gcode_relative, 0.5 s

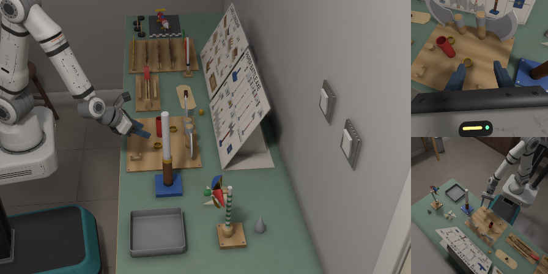R 480 -148 131, 73 17 -67, 24 -97 1, 52. Base. Camera 309 -1521 1167, 22 76 -61, 96 -27 1

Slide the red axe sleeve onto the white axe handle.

G91 G1 X49.2 Y87.6 Z-24.5 A0.6 B1.4 C13.2 S51.8
